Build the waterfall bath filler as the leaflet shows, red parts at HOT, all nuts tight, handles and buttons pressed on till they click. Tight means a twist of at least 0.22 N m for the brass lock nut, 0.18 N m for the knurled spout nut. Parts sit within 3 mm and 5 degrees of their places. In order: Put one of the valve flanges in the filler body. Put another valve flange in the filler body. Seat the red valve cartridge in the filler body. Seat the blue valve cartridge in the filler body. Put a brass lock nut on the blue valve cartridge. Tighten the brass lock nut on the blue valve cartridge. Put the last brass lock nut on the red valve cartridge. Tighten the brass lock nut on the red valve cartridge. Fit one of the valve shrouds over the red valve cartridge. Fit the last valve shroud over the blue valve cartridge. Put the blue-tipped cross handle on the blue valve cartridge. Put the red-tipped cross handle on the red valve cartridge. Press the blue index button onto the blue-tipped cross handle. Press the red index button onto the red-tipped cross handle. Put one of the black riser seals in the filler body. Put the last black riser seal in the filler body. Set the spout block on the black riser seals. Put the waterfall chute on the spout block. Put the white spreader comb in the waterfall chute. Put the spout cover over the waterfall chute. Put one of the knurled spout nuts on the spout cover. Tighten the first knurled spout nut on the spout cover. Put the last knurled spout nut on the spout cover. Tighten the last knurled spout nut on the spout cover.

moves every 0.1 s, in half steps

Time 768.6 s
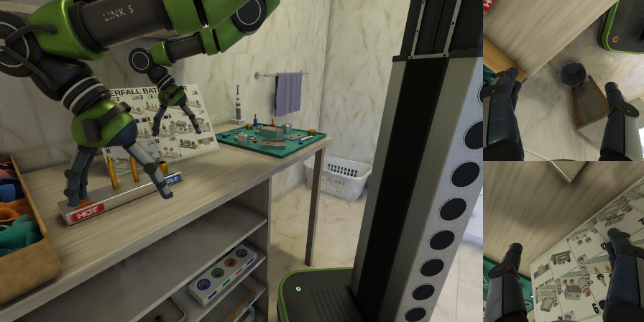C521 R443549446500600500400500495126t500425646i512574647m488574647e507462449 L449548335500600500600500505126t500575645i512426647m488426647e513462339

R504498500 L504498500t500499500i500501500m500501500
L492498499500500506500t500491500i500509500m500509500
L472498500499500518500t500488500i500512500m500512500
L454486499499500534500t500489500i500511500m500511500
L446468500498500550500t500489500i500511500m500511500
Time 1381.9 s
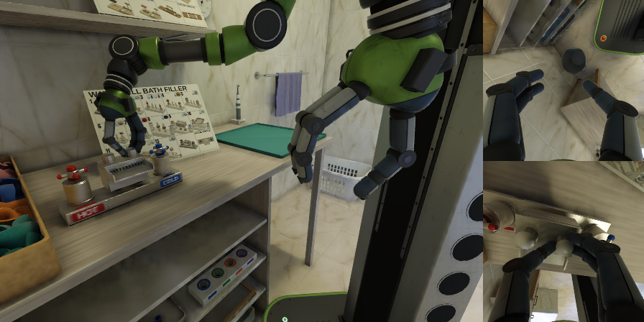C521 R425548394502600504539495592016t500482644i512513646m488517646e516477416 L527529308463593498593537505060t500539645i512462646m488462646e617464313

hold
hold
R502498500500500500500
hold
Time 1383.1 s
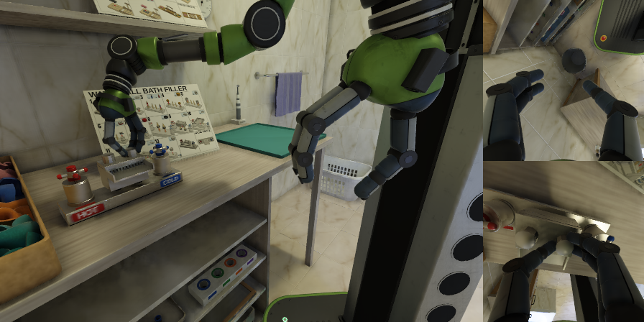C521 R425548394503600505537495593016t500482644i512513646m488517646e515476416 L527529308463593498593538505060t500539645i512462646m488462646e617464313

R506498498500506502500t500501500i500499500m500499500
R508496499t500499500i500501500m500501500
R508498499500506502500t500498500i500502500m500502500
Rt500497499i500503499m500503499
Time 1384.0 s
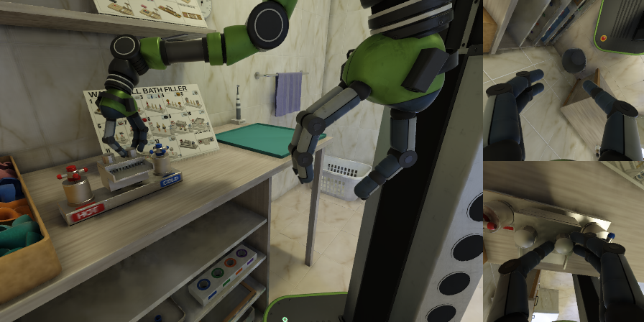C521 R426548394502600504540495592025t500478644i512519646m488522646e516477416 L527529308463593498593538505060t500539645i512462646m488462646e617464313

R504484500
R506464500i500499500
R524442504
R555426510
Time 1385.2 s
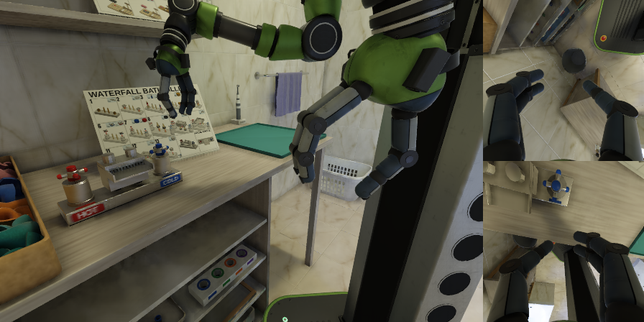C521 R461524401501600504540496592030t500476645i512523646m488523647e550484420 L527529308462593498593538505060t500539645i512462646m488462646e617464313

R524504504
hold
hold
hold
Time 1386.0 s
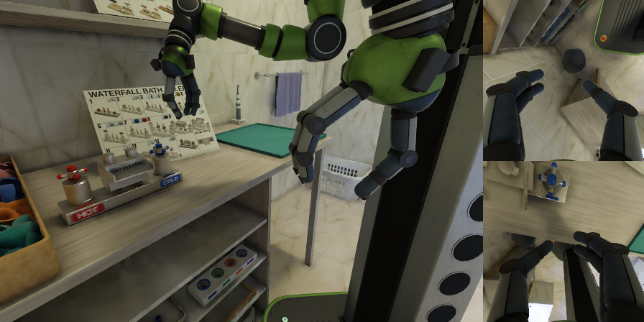C521 R463525402502600504540495592030t500476645i512523646m488523647e553484420 L527529308462593498593538505060t500539645i512462646m488462646e617464313

hold
hold
hold
hold
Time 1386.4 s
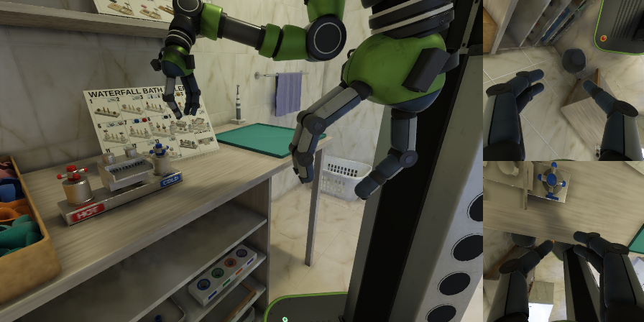C521 R463525402502600504540495592030t500476645i512523646m488523647e553484420 L527529308462593498593538505060t500539645i512462646m488462646e617464313

done
